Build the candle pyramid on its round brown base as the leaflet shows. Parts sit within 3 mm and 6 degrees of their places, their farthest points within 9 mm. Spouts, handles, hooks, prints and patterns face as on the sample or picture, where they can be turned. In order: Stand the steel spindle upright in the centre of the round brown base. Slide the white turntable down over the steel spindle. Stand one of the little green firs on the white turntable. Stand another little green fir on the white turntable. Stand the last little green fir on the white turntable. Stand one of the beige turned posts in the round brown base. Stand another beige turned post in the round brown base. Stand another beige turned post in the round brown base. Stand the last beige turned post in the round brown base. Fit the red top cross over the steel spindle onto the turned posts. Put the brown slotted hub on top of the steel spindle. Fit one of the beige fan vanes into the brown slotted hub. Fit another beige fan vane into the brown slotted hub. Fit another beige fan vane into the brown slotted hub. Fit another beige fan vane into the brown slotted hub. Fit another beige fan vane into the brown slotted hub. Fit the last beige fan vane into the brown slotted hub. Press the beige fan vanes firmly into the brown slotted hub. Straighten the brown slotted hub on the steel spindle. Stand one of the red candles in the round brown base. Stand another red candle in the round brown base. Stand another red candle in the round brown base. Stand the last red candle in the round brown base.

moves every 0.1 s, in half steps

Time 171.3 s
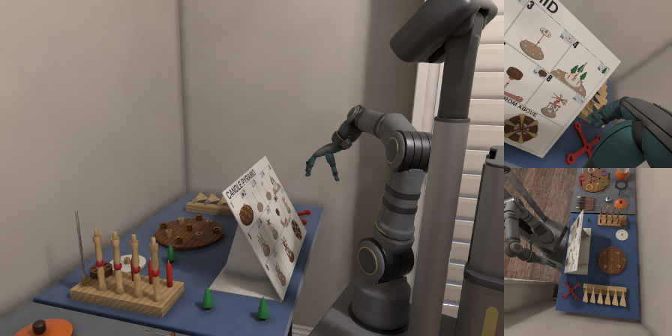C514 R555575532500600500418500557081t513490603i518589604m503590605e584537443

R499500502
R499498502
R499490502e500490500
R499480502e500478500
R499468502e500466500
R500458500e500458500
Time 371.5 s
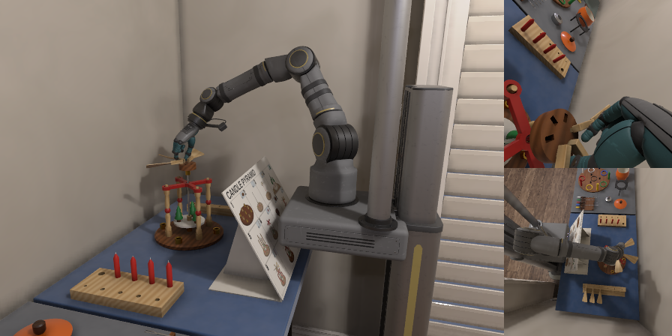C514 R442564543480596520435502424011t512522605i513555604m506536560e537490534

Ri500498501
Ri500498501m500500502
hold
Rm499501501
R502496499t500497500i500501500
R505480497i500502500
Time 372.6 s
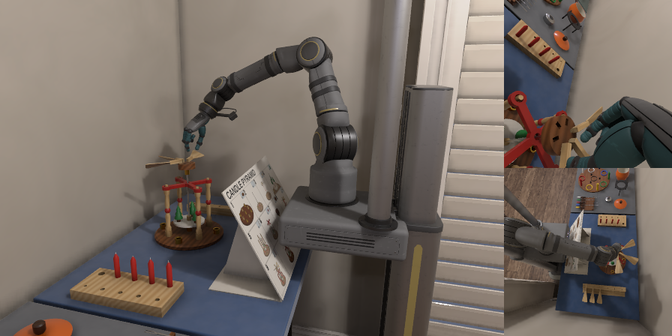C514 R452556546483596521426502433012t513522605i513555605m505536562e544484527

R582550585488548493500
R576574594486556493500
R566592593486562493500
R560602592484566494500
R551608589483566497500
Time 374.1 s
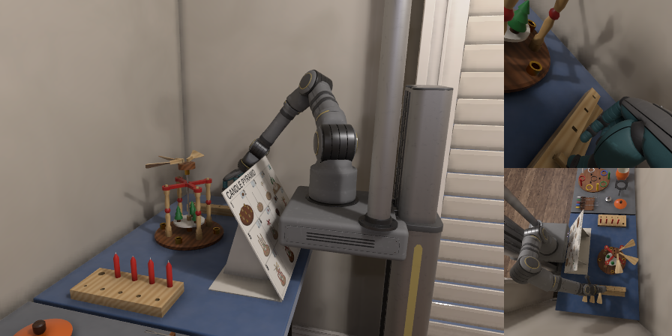C514 R479611588500600500404500528011t513523605i513555605m505536562e550507554

hold
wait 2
R503518498
R505536497500498500500
R505544497
R504538499
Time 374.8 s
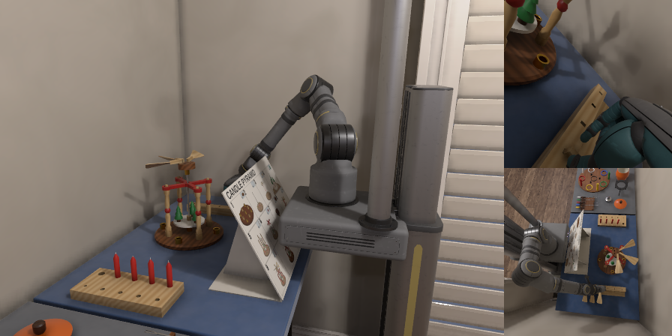C514 R480617587500600500404500527011t513523605i513555605m505536562e551511556

R502524499
hold
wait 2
Rt500503500i500497500
Rt500505500i500495500
Rt500505500i500495500
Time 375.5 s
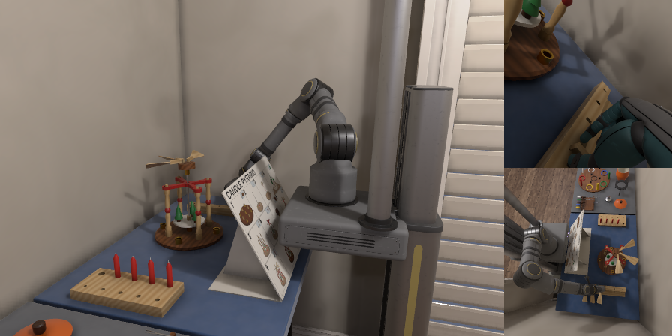C514 R480619587500600500404500527008t513525605i513553606m505536562e552513558

Rt500505500i501494500
Rt500505500i501494500
Rt500505500i501494500
Rt500505500i500495500
Rt500504498i500495498
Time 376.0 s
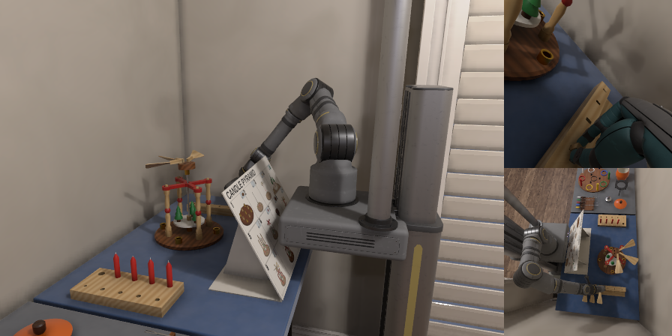C514 R480619587500600500404500527000t513530605i514548606m505536562e552513558

Rt500507497i501491496m500500498
Rt501508497m501500497
Rt501510497i502491497
Rm500500497
Rm500500497
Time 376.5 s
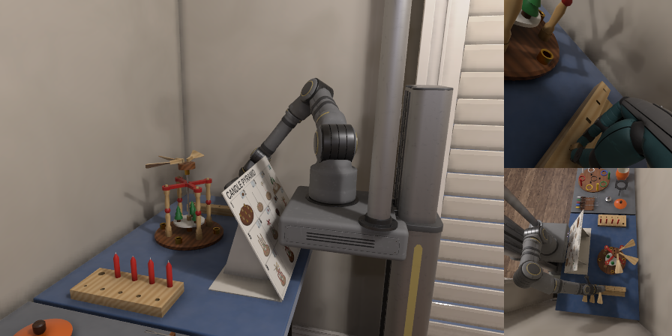C514 R480619587500600500404500527000t513531604i514547606m506536559e552513558

hold
Ri501490496m500500497
hold
R500496500
R500480500m500500498
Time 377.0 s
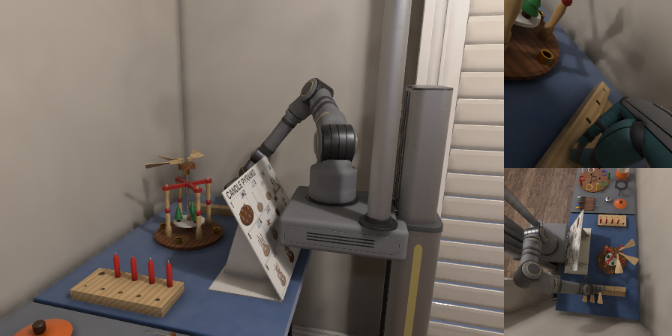C514 R480619587500600500404500527000t513531604i514546606m505537555e552513558

R499458498
R494430494499502498500
R486408490498506497500m500501499
R479390480497524495500
R474384472494542494500
